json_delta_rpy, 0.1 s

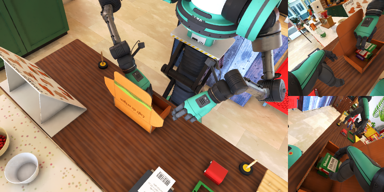R 442 -21 997, -1 1 -100, 4 100 1, 50, tips 15 12 124, 24 77 126, 7 77 125, -10 43 56, -22 42 51. L 436 181 1063, -10 -24 -97, -93 36 1, 72, tips 15 -3 124, 24 -90 126, 6 -90 125, -10 -40 66, -21 -39 59. Base. Camera 913 310 1750, -50 -34 -80, -63 78 6

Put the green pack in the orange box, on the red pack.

{"right": {"position": {"x": 0.6, "y": 1.8, "z": -14.2}, "grip": 0.36}}
